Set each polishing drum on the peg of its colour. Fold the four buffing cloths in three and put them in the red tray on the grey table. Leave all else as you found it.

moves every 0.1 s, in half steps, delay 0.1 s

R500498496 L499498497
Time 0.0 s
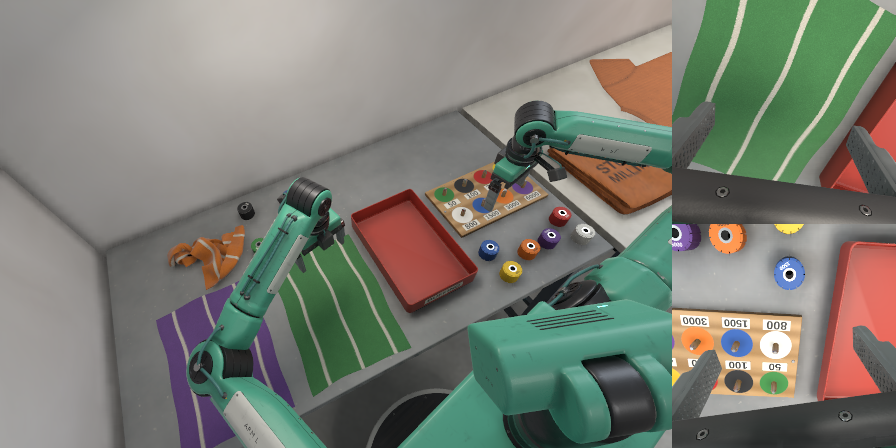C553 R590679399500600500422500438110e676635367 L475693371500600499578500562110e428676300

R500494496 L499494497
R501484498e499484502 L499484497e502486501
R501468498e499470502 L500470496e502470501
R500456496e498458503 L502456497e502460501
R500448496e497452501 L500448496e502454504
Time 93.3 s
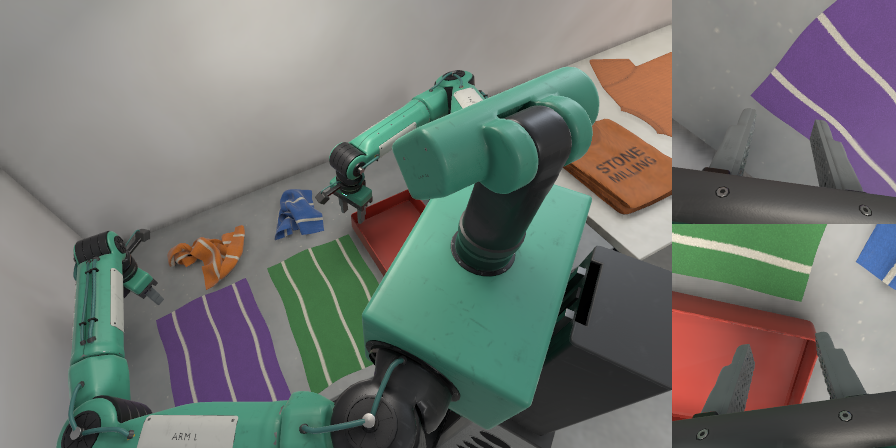C553 R493709412500600500427500568051e567653467 L365704353500600500586500449046e404644268

R410498455499514502497e391518476 L497512493500518500500
R409498457501512503500e396512472 L496512495500518500500
R409498457501512503500 L496512495502520501497
R409498457499512502500 L496512495502520501500
R409496454500512500497 L497512493500518500500e500500507
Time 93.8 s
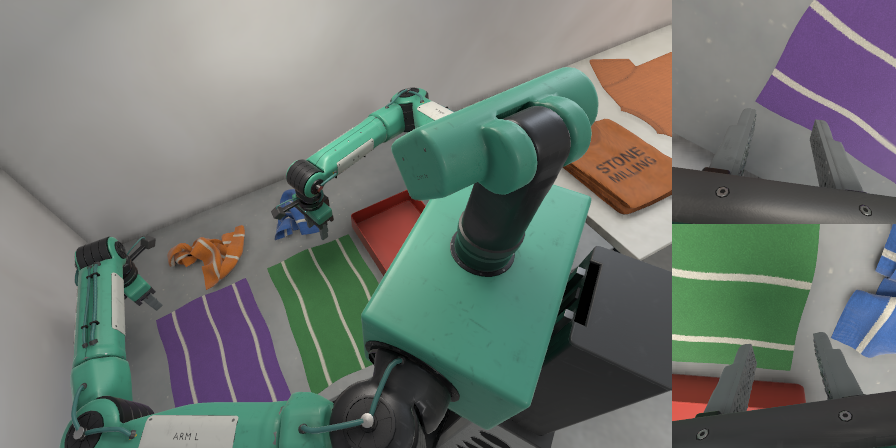C553 R468709400500600500436500577048e537658460 L363708352500600500575500434044e404646267

R409496454502514501500 L496514495500518500500
R409498457501514503500 L496514495500518500500
R409498457501512503500 L499514495500520500500
R409496457499512502497 L498514496499520502500
R409498457499512502500 L498514496499518502500
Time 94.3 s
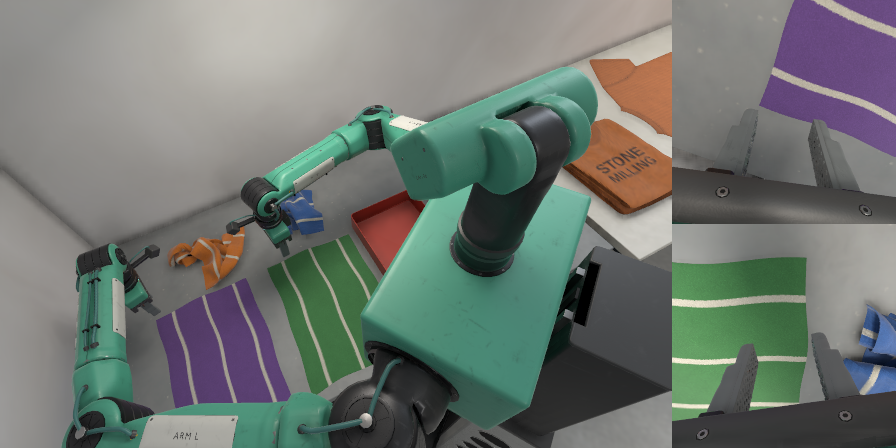C553 R442709388500600500446500584045e513660446 L362712350501600500562500422043e404647267

R411500458501514503500 L498516496500518500497
R411502458502514501500 L496518495500520500500
R414512460502512501500 L498520496500518500500
R436542471499508502500 L499526497500516500500
R463570484499504502497 L499534497502514501500
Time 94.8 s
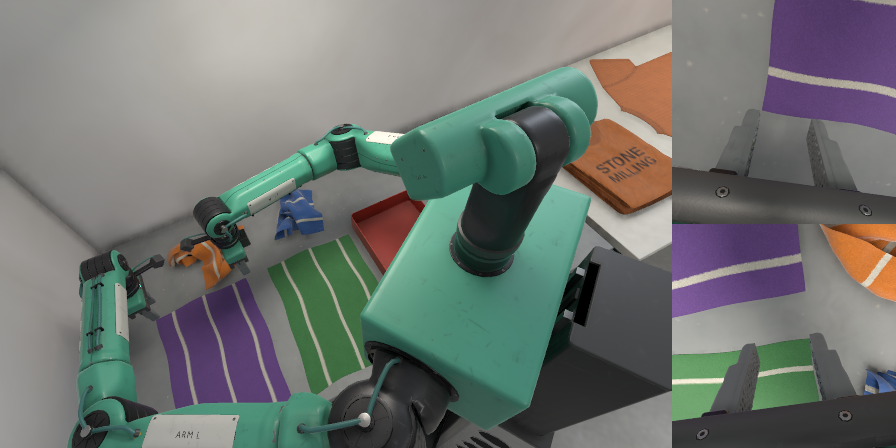C553 R417710376501600500456500590042e493658427 L360718349500600500547500412040e405649268

R486570496501502503497 L500530500
R499552502 L502522501499502502500
R503528502 L504510500
R503508502499500502500 L505502499500500500500
hold
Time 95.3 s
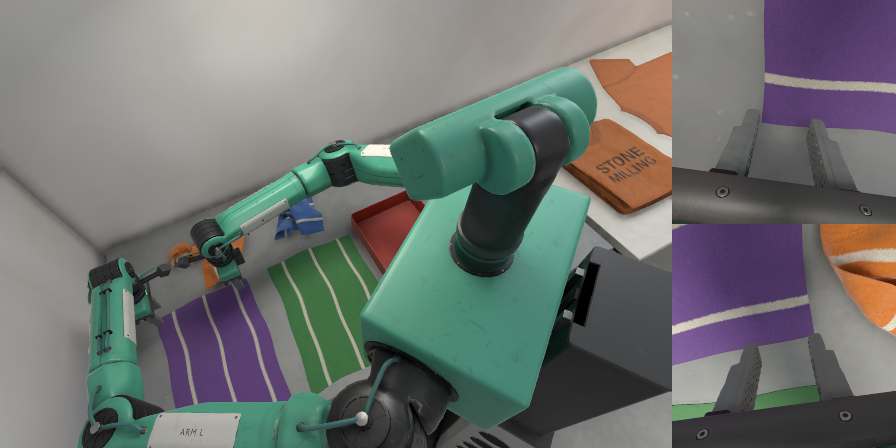C553 R412725374500600500458500591039e491664421 L360725349500600500541500409040e406652269

hold
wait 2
L502496501
hold
R504498500
R506498501
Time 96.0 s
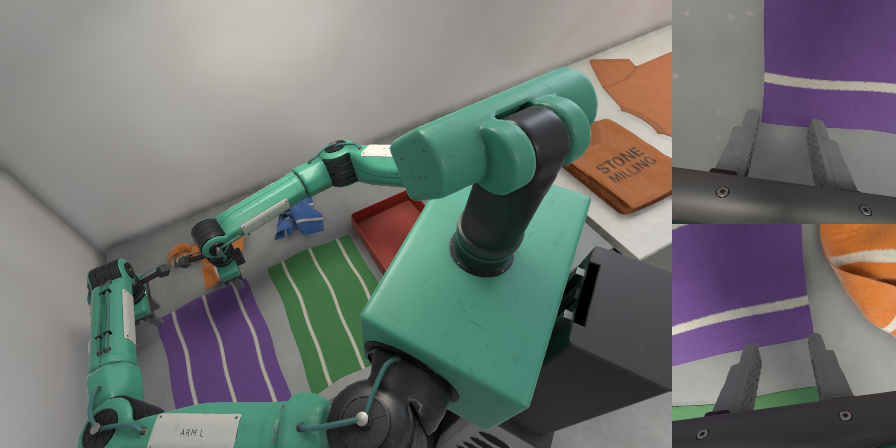C553 R412725374500600500458500591039e491664421 L360725349500600500542500409040e406652269

hold
hold
hold
R501516503 L500516496
R499534502 L496534491
R498542503 L495542490
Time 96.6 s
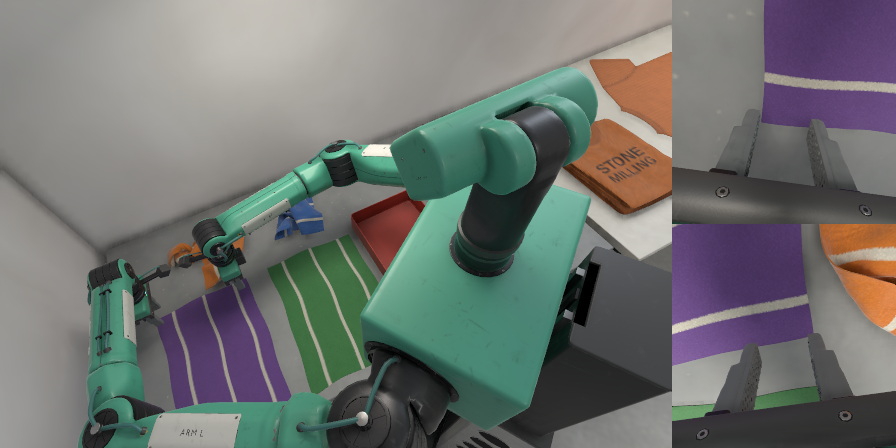C553 R412726375500600500459500591039e492665421 L360726348500600500542500409040e406653269

R498536503 L495538492e504516516
R501528503 L500530496e502508515
R503520499 L502518501e503508514
R503512499 L502510501
R502508501 L502506501
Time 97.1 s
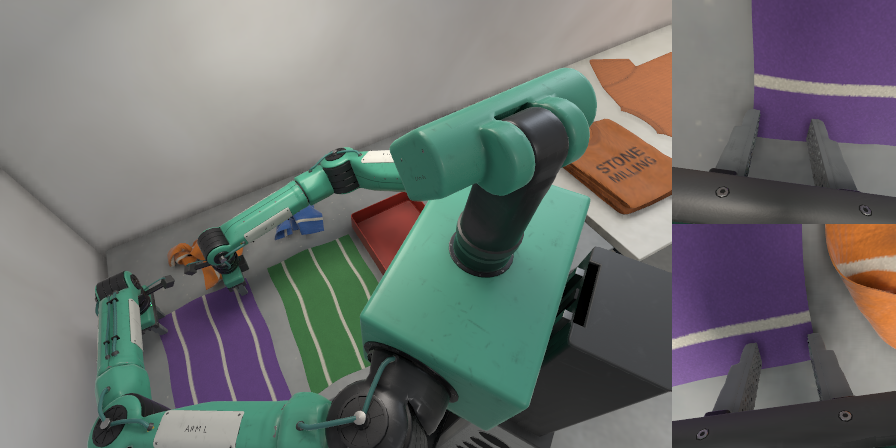C553 R411736375500600500459500591039e492669419 L358736347500600500542500409040e407656270

L504502500
R503502502
hold
hold
R503502502500500500492 L503502499500500500490
L503502499500500500490
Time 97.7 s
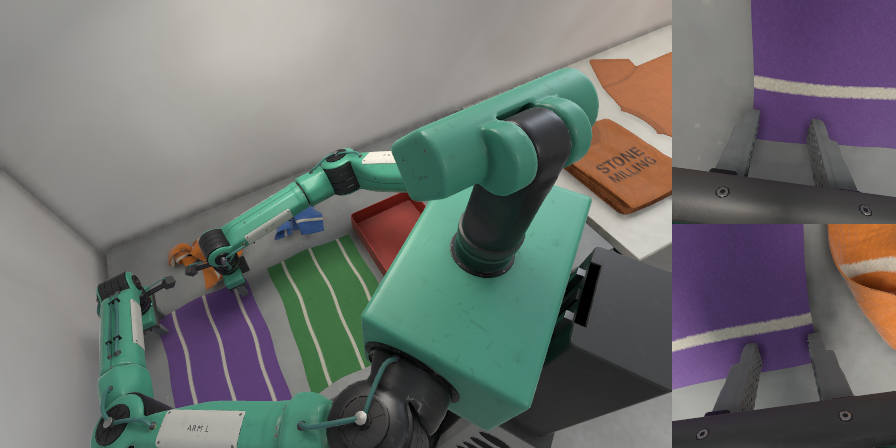C553 R411737375500600500458500591039e492669418 L358737347500600500542500409040e407657271

hold
L502502501500500500503
R502502501500500500493 L502502501500500500495
hold
hold
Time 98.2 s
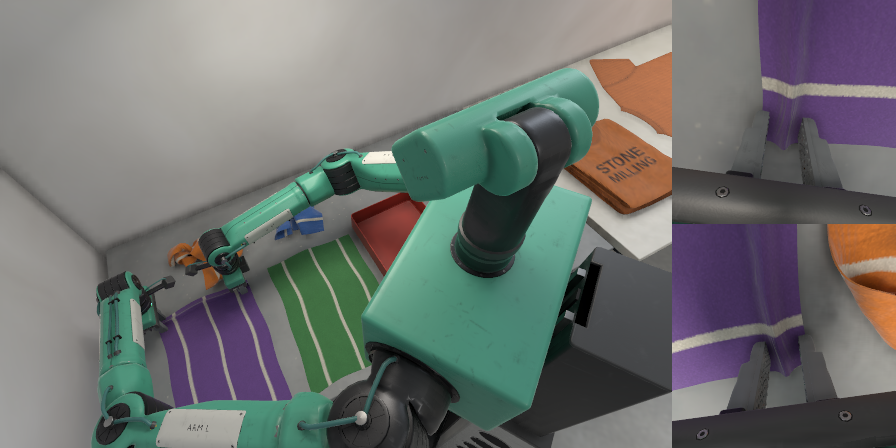C553 R411737375500600499459501591025e492669418 L358737347500600500542500409025e407657271

hold
R503502502502500501494 L503502499500500500493
hold
R503502502500500500500
hold
R502502501500500500493 L503502499500500500493
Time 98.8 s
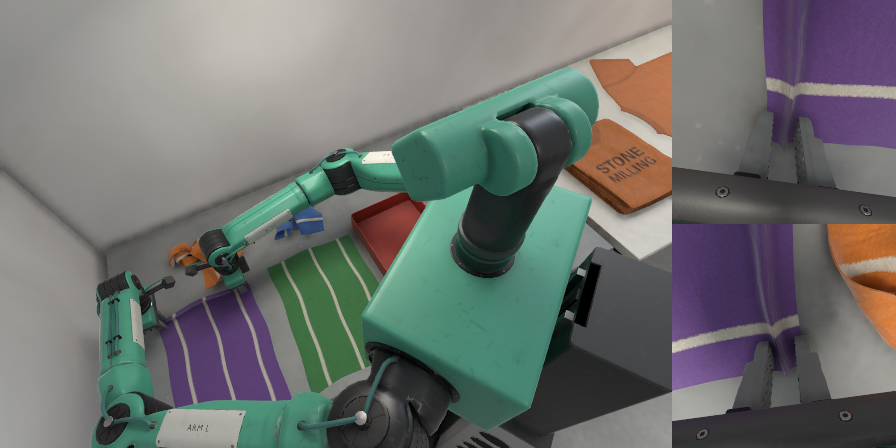C553 R411737375500600500458500591019e492669418 L358737347500600500542500409019e407657271

hold
hold
hold
R503502502500500500496 L503502499500500500496
hold
hold
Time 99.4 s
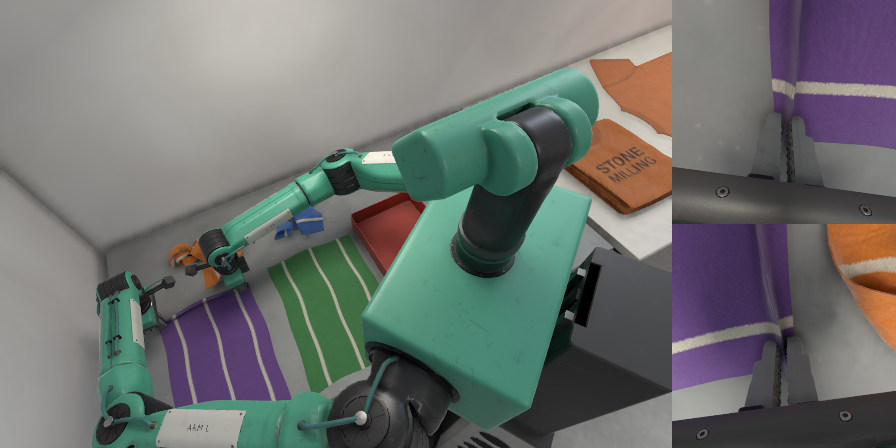C553 R411737375500600500459500591006e492669418 L358737347500600500542500409006e407657271

hold
R503502502500500500495 L503502499500500500495
hold
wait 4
R504492498 L506494494
R507484492 L508484491
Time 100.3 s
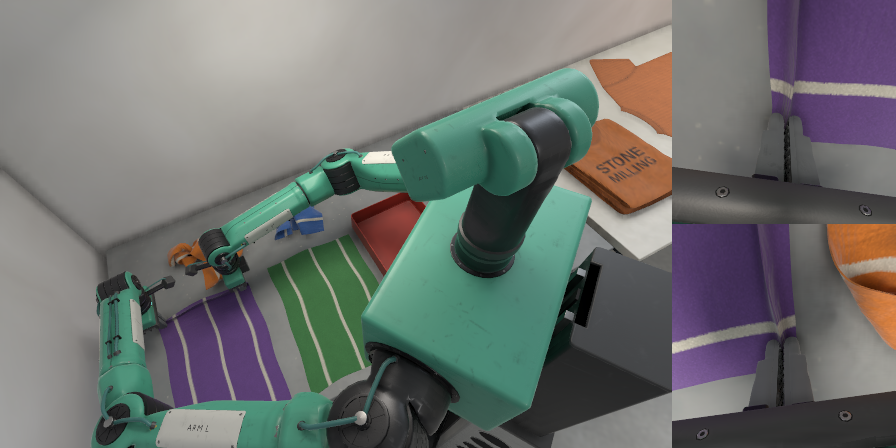C553 R411737375500600500459500591002e492669418 L358737347500600500542500409002e407657271

R509474489502500501500 L508474486502500501500
R511470486503500502500 L509468485503500502500
R514468481509500505500 L512466479507500504500
R515468476513500506500 L515466476513500506500
R517466473515500507500 L515466472516500508500
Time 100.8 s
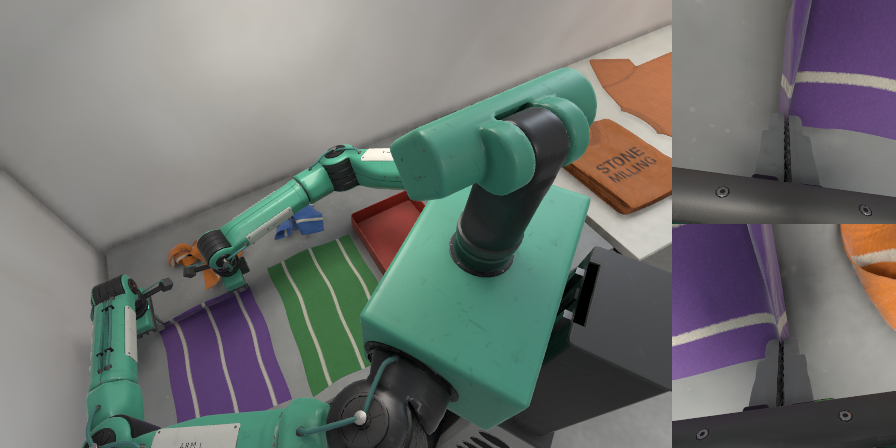C553 R413730371497600504459495591002e492667420 L360730343498600504542505409002e406654262

R517466468516500508500 L516468465516500508500
R520472463518500509500 L518470462516500508500
R523474458519500507500 L520474459519500507500
R524480456519500507500 L523480455521502508500
R525486455520500510500 L525486452520500510500
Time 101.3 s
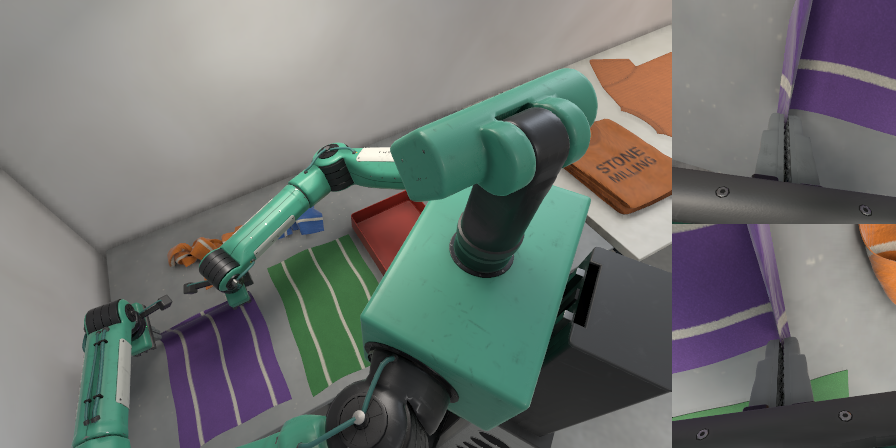C553 R418722361491597520459478589002e488662416 L365722333491597521540523411002e408652240

R526494453520500510500 L525492452520500510500
R525498452520500510500e480506455 L525498452518500509500e529492426
R523506455520500510500 L521508454518500509500e531490430
R523512458518500509500 L520514456519500507500
R521516461518500509500 L519516460519500507500
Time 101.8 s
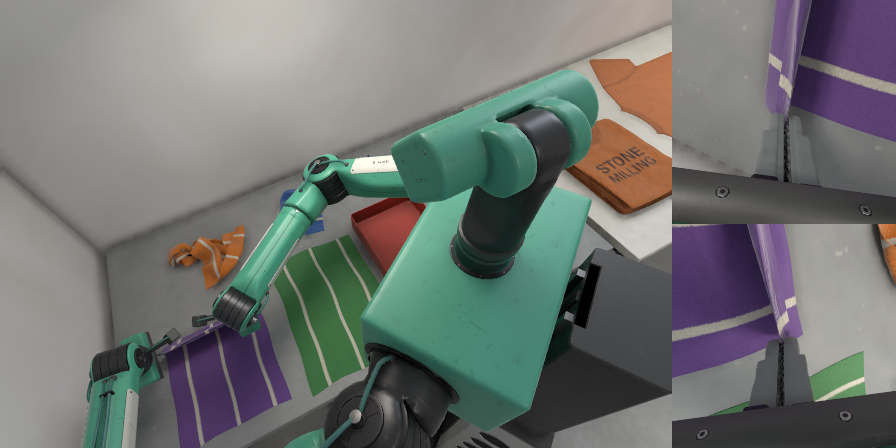C553 R424723348482591538462458583002e483662406 L371723320483591538538541417002e416650218

R519520465518500509500e482496452 L518518466518500509500
R518522471516500508500e480486453 L516522470515500509500
R515522476515502507500e485492458 L514524473514500508500
R511522481510502503500 L511522478511500505500
R511520486 L509520485
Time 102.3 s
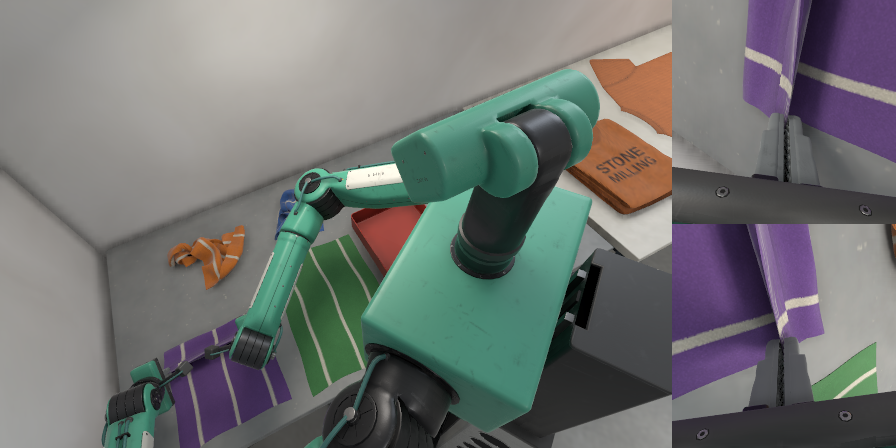C553 R428729339476583551466444575002e478661394 L375729311477583551534556424002e424649205

R510518487502500501500 L507518488502500501500
R508516491 L507516492
R505508496 L503508495
hold
L503498499
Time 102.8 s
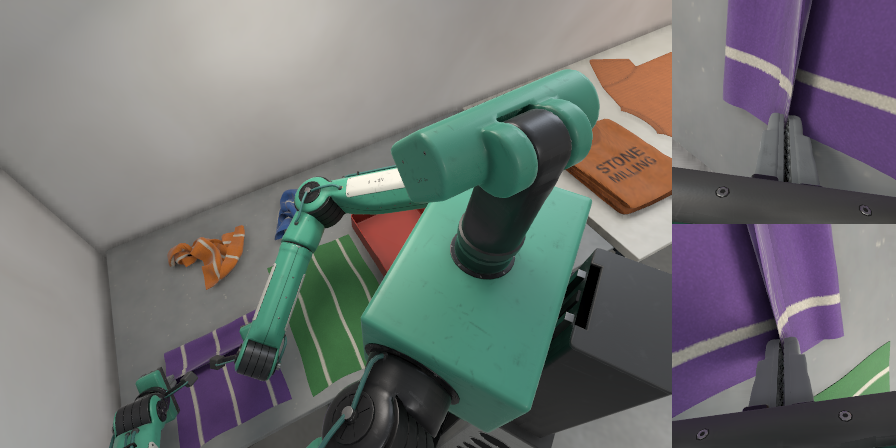C553 R429733337476582552466442575002e478664390 L376733309476582552534557425002e426650203

hold
hold
R504498500500500500514 L502496501499500502514
R504496500500500500520 L503496499499500502520
R506494494 L506494494
R508490486 L510490487
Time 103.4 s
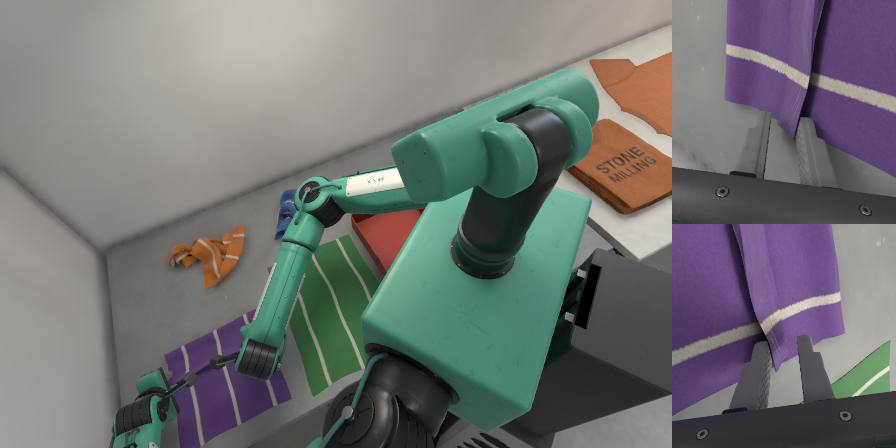C553 R429733337476582552466443575022e478664390 L376733308476582552534557425022e426650203

R512486479 L514484481
R516480474 L516480474
R520474463496500500500 L520474463497500498500
R524472453490500497504 L524470453491500495504
R528476447482500491500 L527474448482500491500
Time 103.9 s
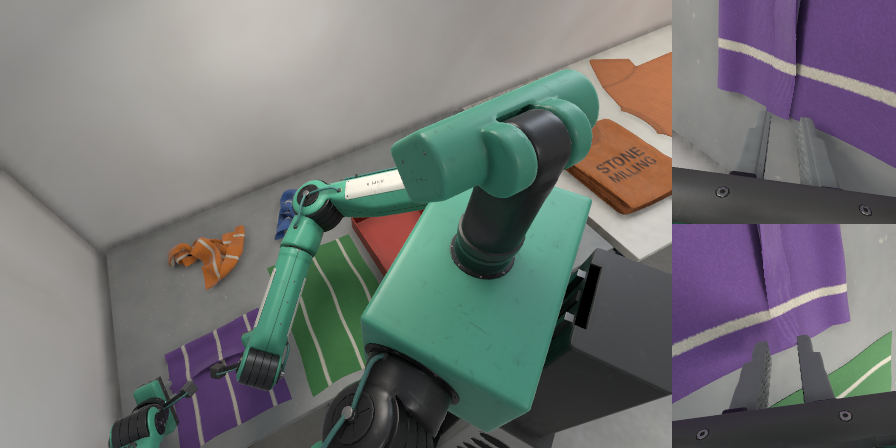C553 R433728329476583550466444576023e477663387 L380728301477583550535555424022e430646198

R528484447475500487504 L528484447474500489507
R526492450469500486500 L526492450471500487500
R525494452469500486504 L524494453469500486504
R525494455469500486500 L523494455467500485500
R525496455469500486504 L523494455467500485504
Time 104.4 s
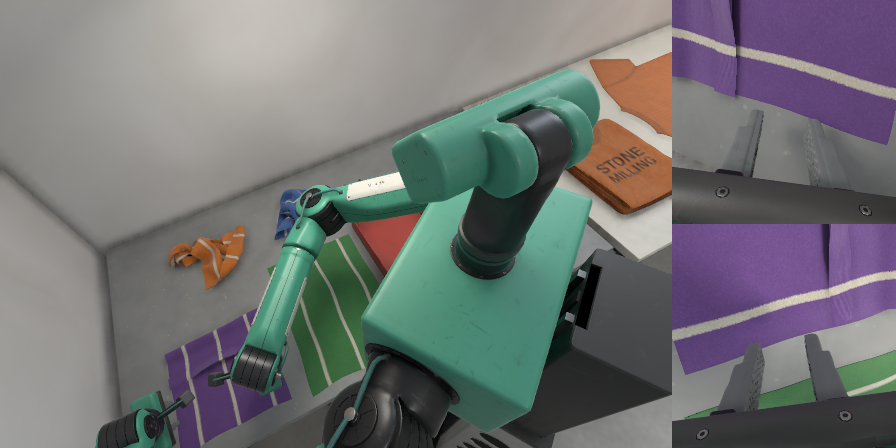C553 R439725315487595528461469587034e479667386 L386725287487595528540531414035e433641193

R524496453469500486500 L523494455469500486500
R523494455469498486500 L521494457469500486500
R519494465476500490500 L519496465474500489500
R515496476484500492500 L512496477483500494500
R510496487490500497500 L507496488490500497500
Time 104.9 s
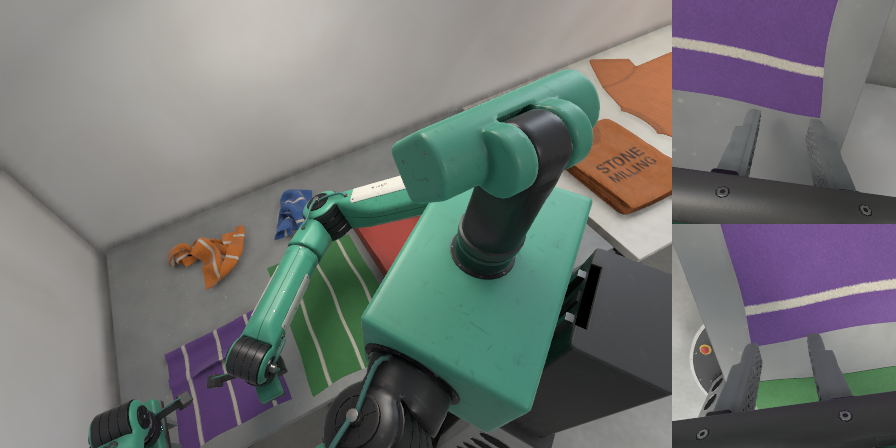C553 R444724304499600503459497591038e482673387 L391724276499600503541503409039e431640195

R505498496
hold
hold
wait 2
L503498502
L504498505
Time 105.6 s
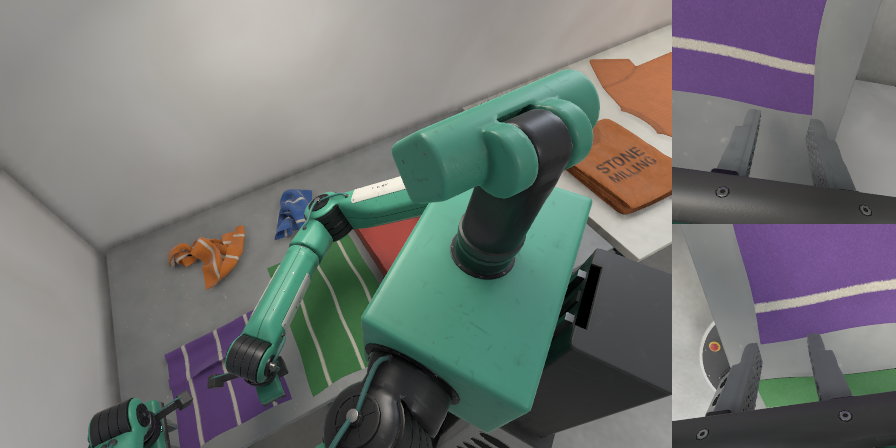C553 R445724303500600500459500591038e482675387 L391724275500600500541500409039e431641196

hold
hold
hold
L507498519
L514498539
L519500558
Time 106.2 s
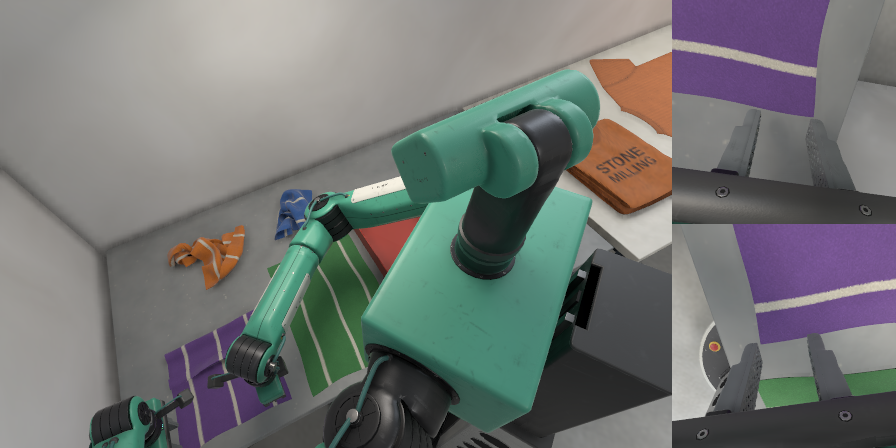C553 R445724303500600500459500591038e482675387 L392724277500600500541500409039e430641197

L522500572e465518546
L525500578
L525498578
L525498578
L523498577
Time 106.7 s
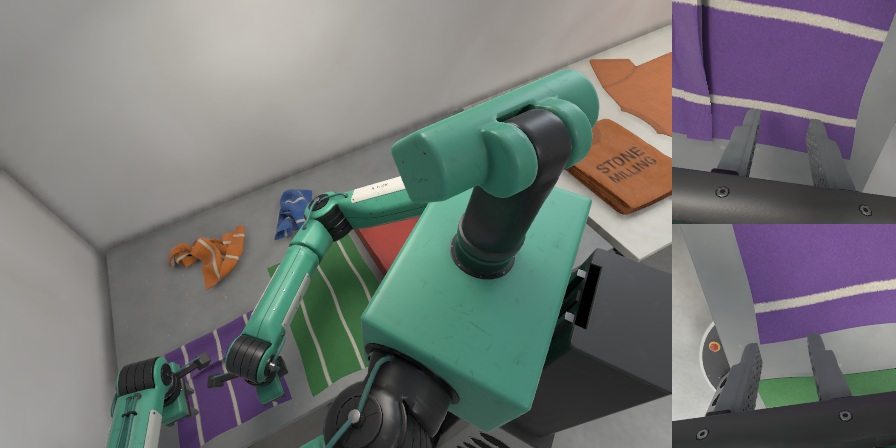C553 R445724303500600500459500591038e482675387 L397724295500600500541500409039e421647209

L523500577
L523502577
L524506576
L522514567
L515524542
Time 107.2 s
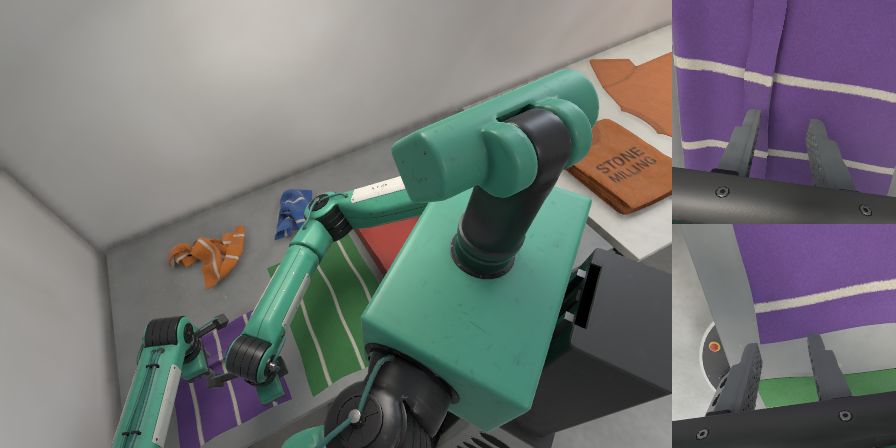C553 R445724303500600500459500591038e482675387 L403725316500600500541500409039e414654226

L508528514e497510517
L504518500
L502504501
hold
hold
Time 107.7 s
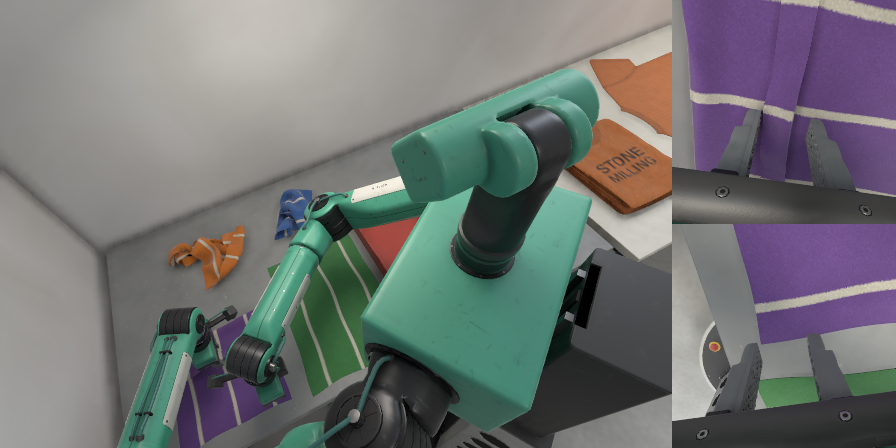C553 R445724303500600500459500591038e482675387 L404731322500600500541500409039e412657232

L501506503
L501514503
L502518501
L502516501
L503512502
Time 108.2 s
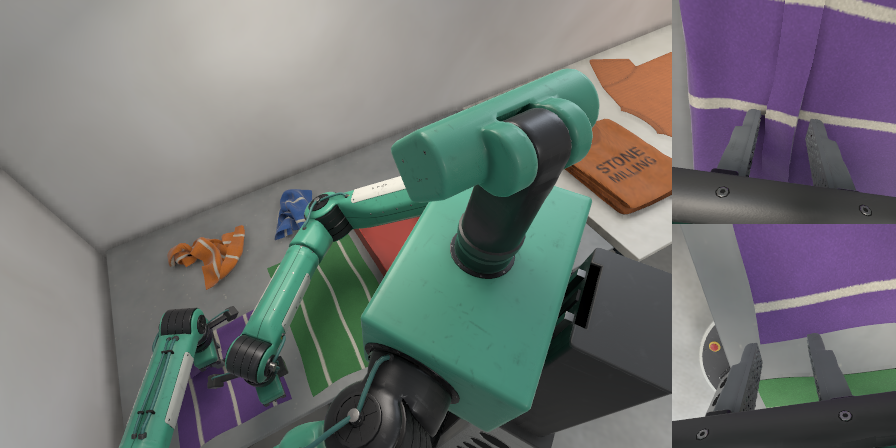C553 R445724303500600500459500591038e482675387 L404733322500600500541500409039e413658232

L502508501
hold
hold
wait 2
L503498499500500500493
hold
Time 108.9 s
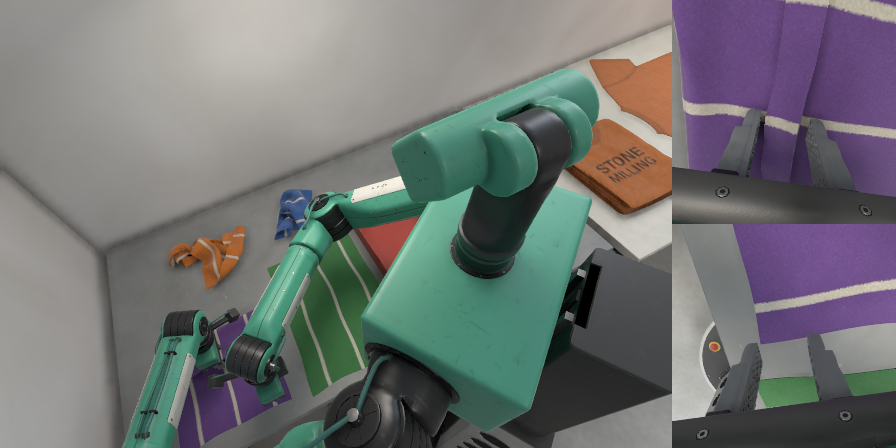C553 R445724303500600500459500591038e482675387 L404736322500600500541500409039e413659233

hold
hold
L503498502500500500492
hold
hold
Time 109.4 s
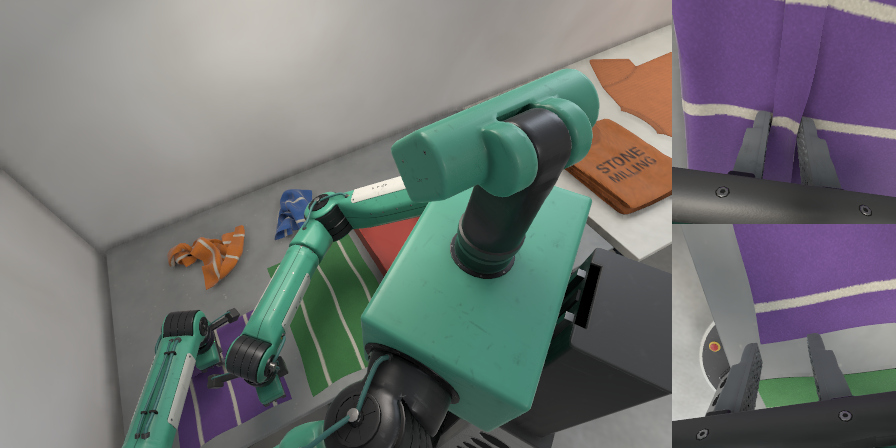C553 R445724303500600500459500591038e482675387 L404736322500600500541500409024e413659233

hold
L503496499500500500490
L503496499500500500490
hold
L502498501
L502498501500500500495
hold
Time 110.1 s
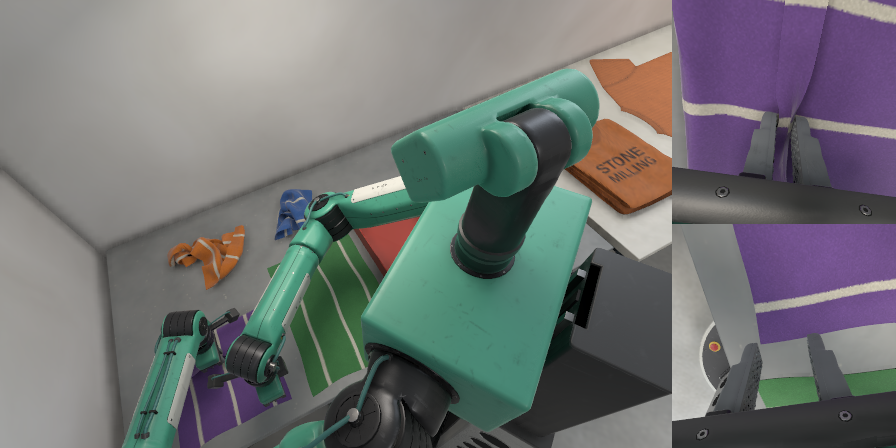C553 R445724303500600500459500591038e482675387 L404736322500600500541500409014e413659233

L503498499500500500495
hold
hold
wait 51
L501488505496500500500
L499476509492500498500
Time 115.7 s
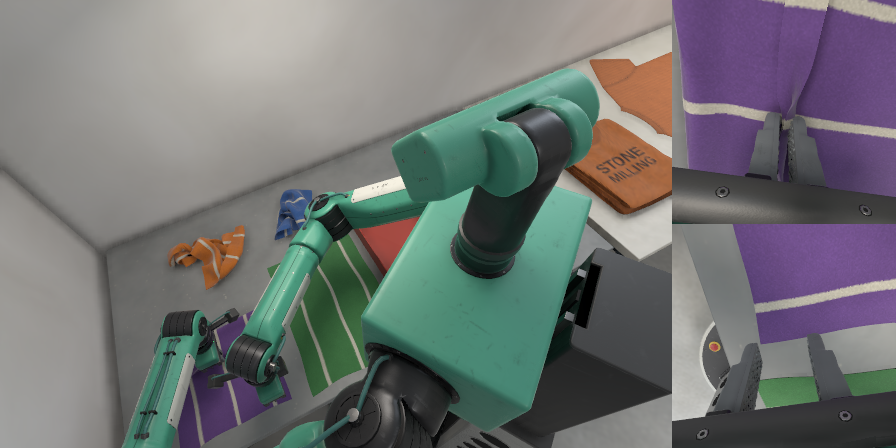C553 R445724303500600500459500591038e482675387 L404735322501600500541499409009e413659232

L496464514487500494495
L496456519484500492500
L493456524481500493500
L492460525479500492500
L489464530477500491500
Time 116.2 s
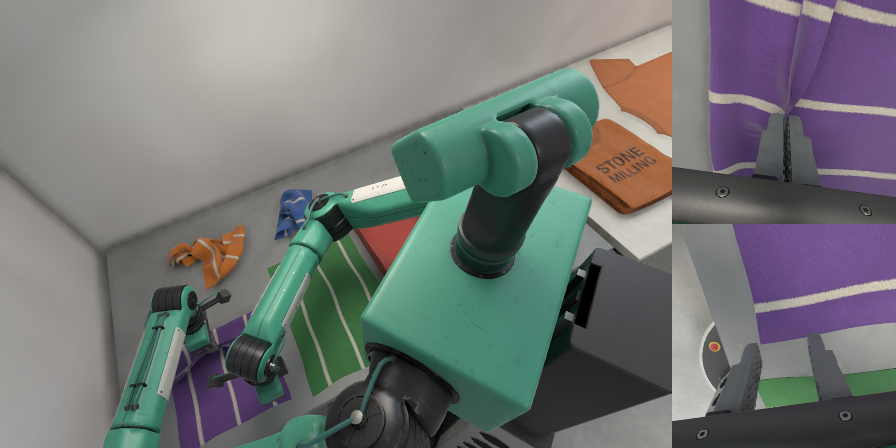C553 R445724303500600500459500591038e482675387 L402726327507599485541484410003e409656242

L488470535476500490500
L487476537476500490500
L487478537477500491500
L491482530484500492500e495484570
L494486522489500495500e496480553
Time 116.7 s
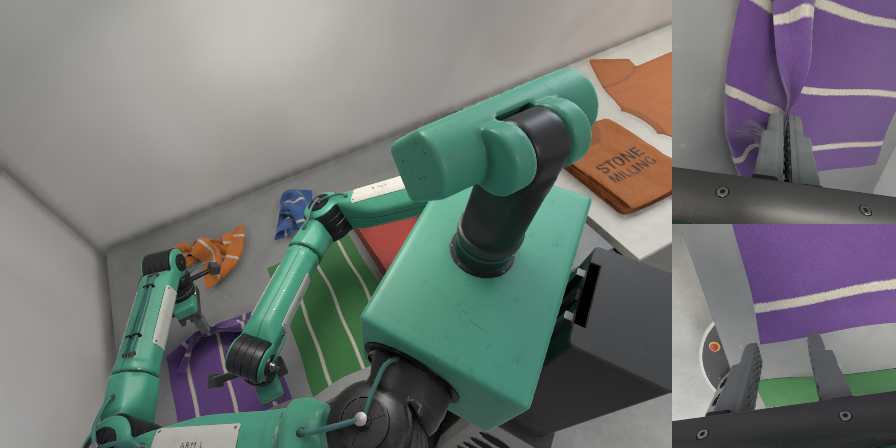C553 R445724303500600500459500591038e482675387 L398719336516592465538462416003e406654263

L497492510494500499500e497488531
hold
L503496499
hold
hold
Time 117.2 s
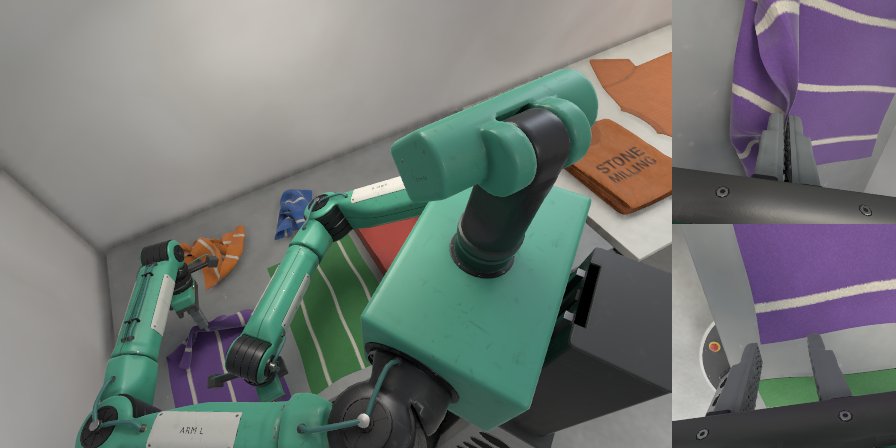C553 R445724303500600500459500591038e482675387 L397718338517591462537458417003e405651269

hold
hold
L504490498505500503500
L505480496513500506500
L505470491521500508500
L507462488524500510500
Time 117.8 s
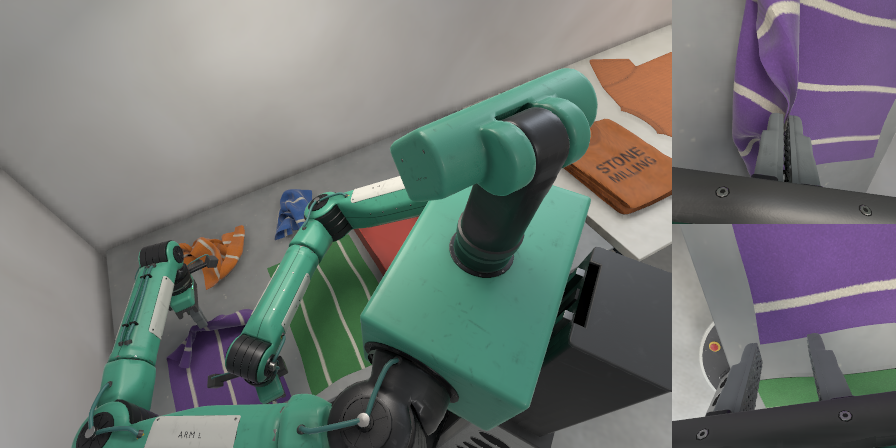C553 R445724303500600500459500591038e482675387 L397716338515593466538463415003e405650266

L508458486526500511500
L511460486523500512500
L511462481520500510500
L513462478519500507500
L515464476517500506500
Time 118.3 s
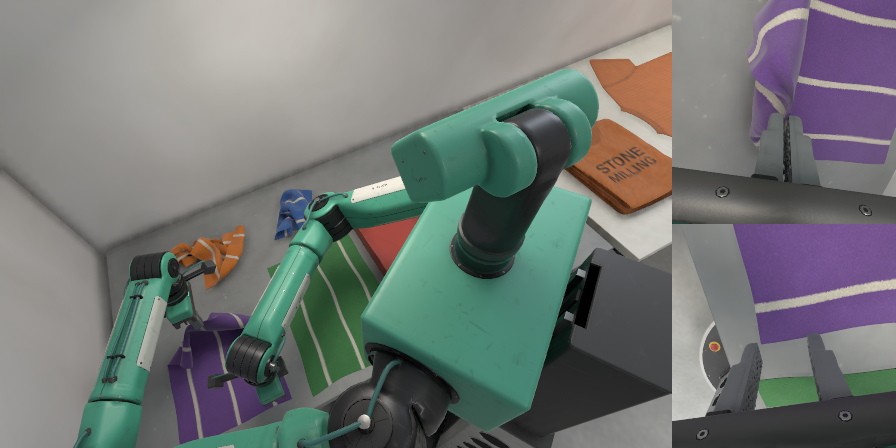C553 R445724303500600500459500591038e482675387 L399706334505599487541486410003e406647249

L515466476513500506500
L511472481511500505500
L508480486507500504500
L506490494503500502500
hold
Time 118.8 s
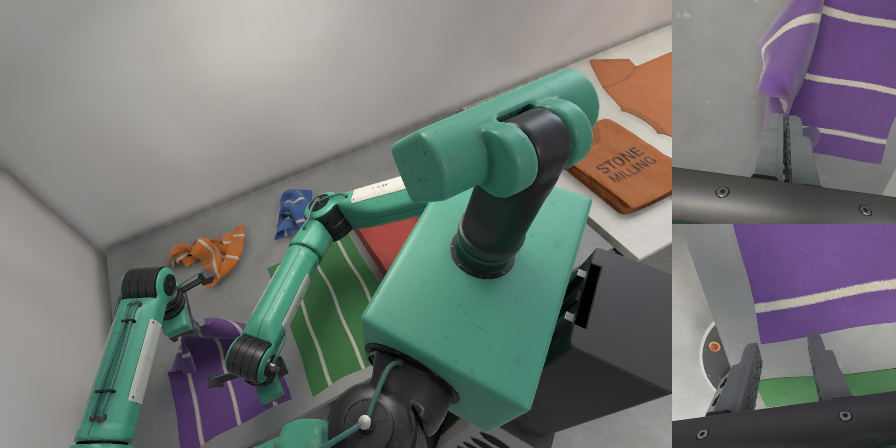C553 R445724303500600500459500591038e482675387 L401698328500600499541499409003e408644236

L502498501
hold
hold
hold
hold
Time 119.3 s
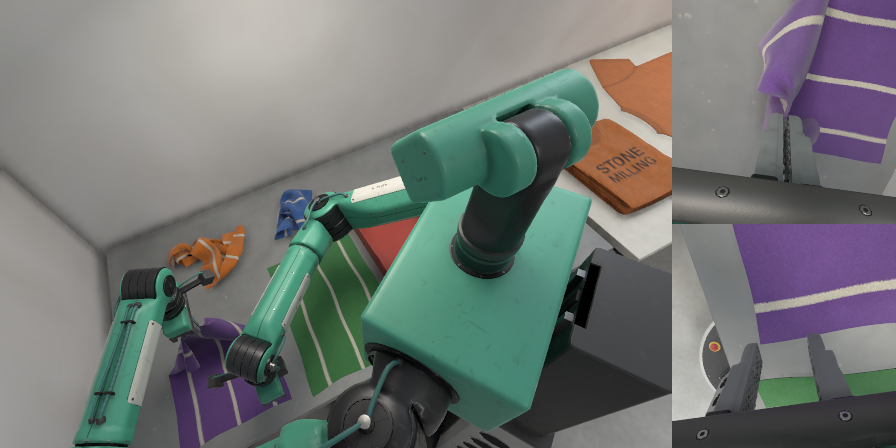C553 R445724303500600500459500591038e482675387 L401698328500600500541500409003e408644235

hold
hold
hold
hold
hold
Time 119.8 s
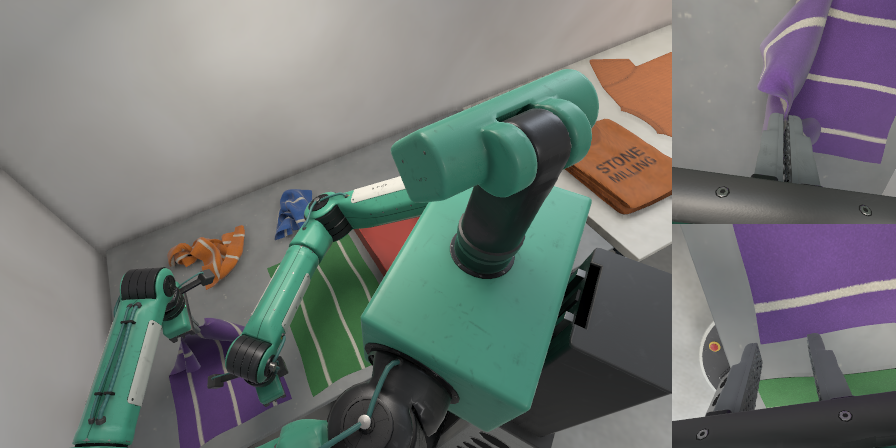C553 R445724303500600500459500591038e482675387 L401698328500600500541500409003e408644235

hold
hold
hold
hold
hold
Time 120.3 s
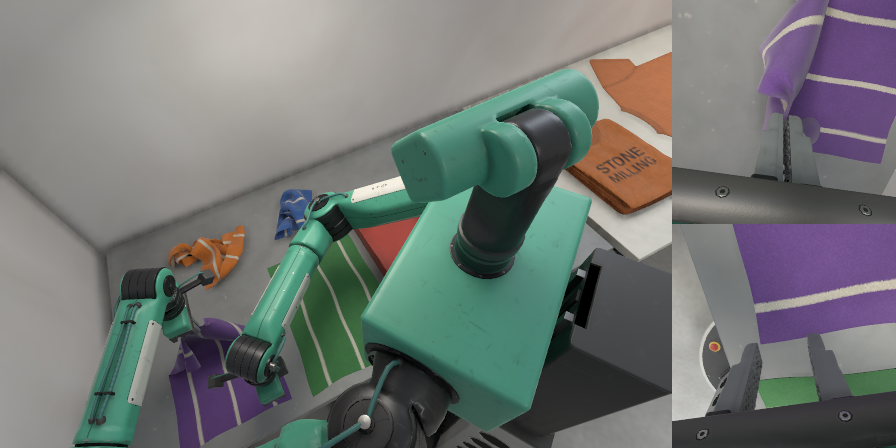C553 R445724303500600500459500591038e482675387 L401698328500600500541500409003e408644236

hold
hold
L502502504
L494526522
L485552540502500501500e493520538
L485570540509500505500
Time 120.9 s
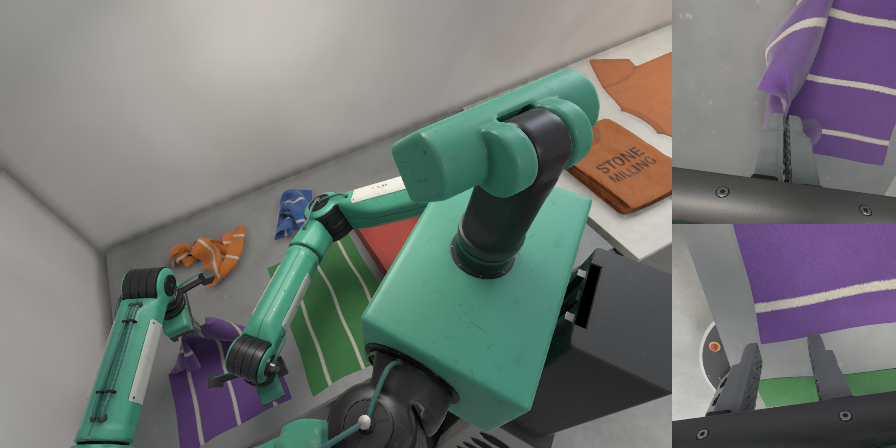C553 R445724303500600500459500591038e482675387 L401701330500600500541500409003e408645237

L490574529518500509500
L500568504526500511500
L508558486531500514500
L515548476533500515500
L516540470533500515500
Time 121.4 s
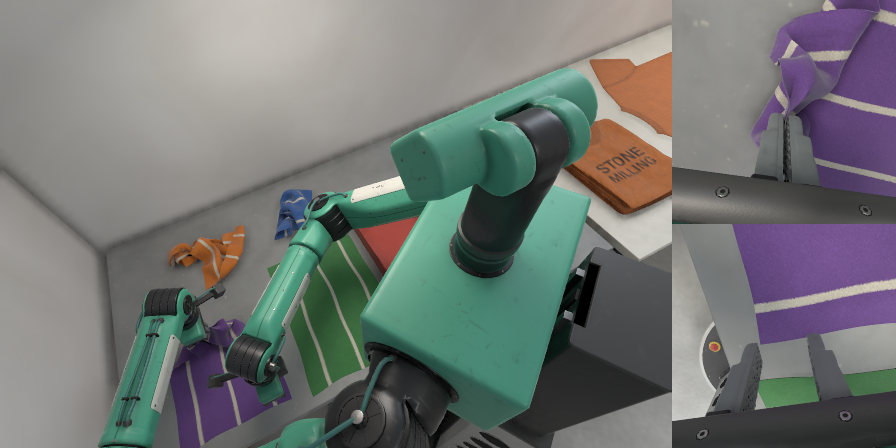C553 R445724303500600500459500591038e482675387 L398719334493598517541518410003e411653233

L517534468533500515500
L517524473528500512500
L509510485
L505500496503500502500
hold
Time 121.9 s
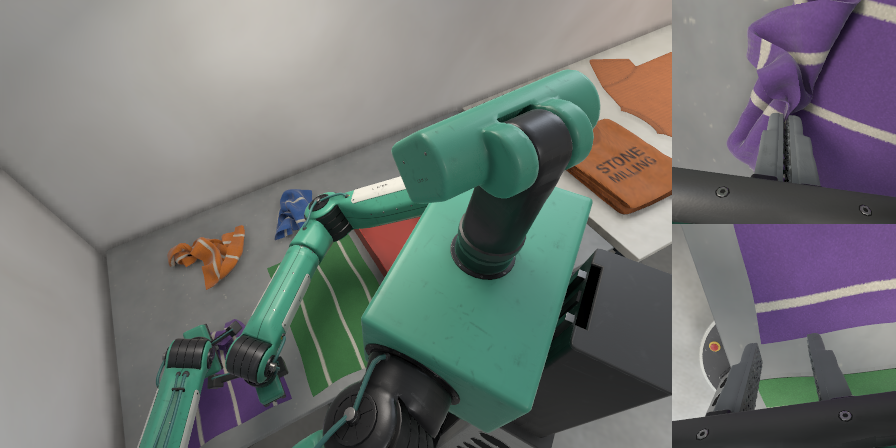C553 R445724303500600500459500591038e482675387 L402727327482590540537543418003e419656216

hold
hold
L499492506493500496500
L495488516484500492500
L491484527476500490500
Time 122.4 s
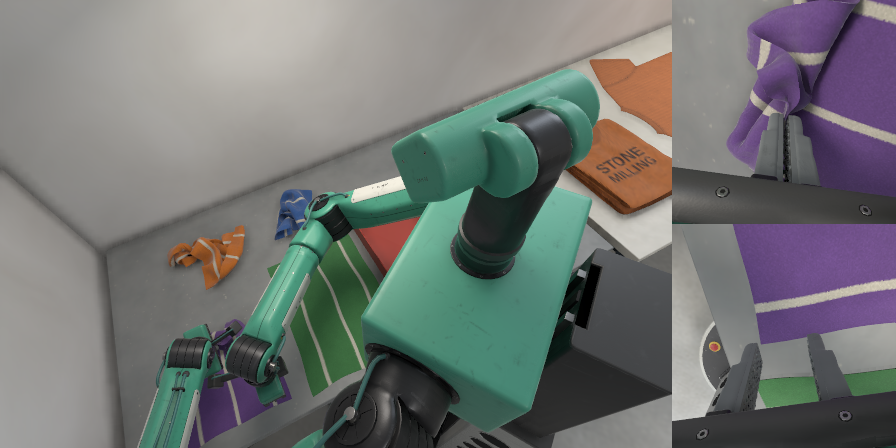C553 R445724303500600500459500591038e482675387 L401727328483591538538542417003e419656217

L487480532470498489500
L486478534466500486500
L487478537467500485500e464486598
L485480540472500488500
L484484542477500491500
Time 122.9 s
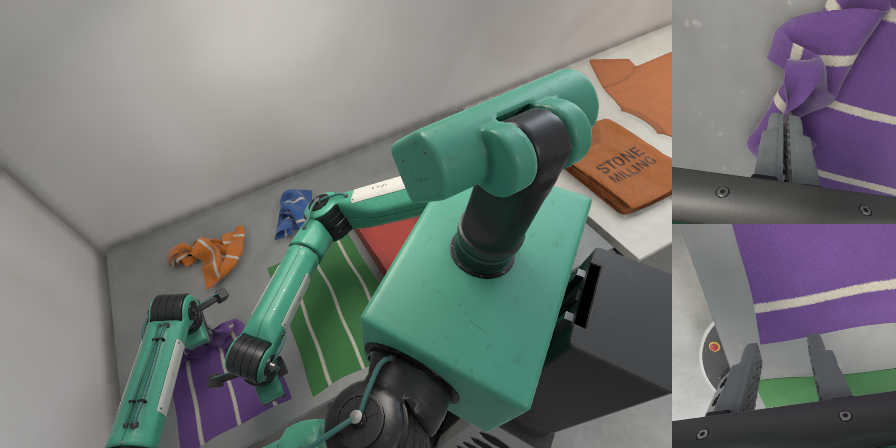C553 R445724303500600500459500591038e482675387 L397723336495599512541513410003e410655238

L484492546485500493500
L482498550492500498500
L482504550
L480508549
L480514549
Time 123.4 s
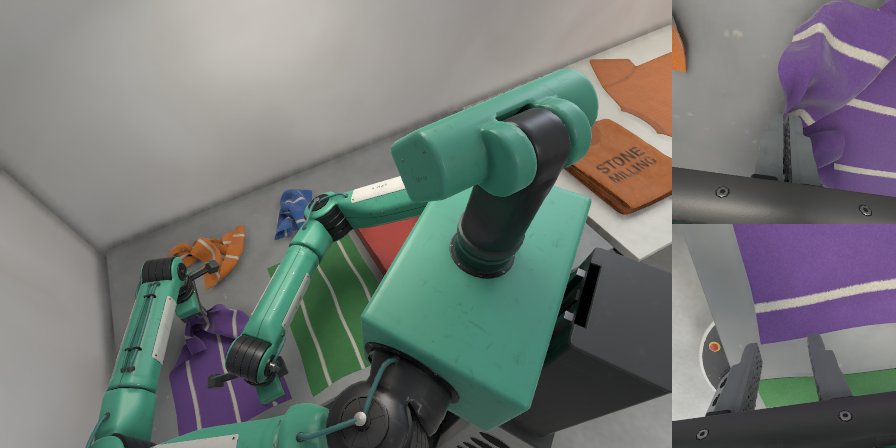C553 R445724303500600500459500591038e482675387 L392722349501600500541500409003e406654258

L481520547
L483526543
L486530538
L490526529
L495516520
